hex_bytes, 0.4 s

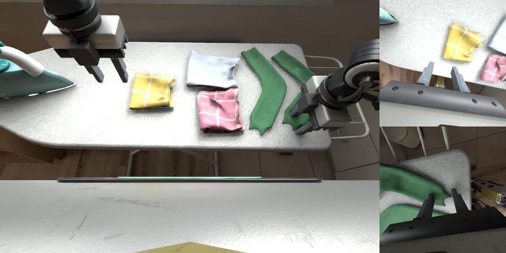R 287 431 205, 0 100 0, 1 0 -100, 42. L -169 312 260, 0 100 0, 100 0 0, 43. Base. Head 0 66. Camera 1325, 0 91 41, 100 0 0

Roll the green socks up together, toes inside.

800806832800800800A408008008008008008009B8800800800800800
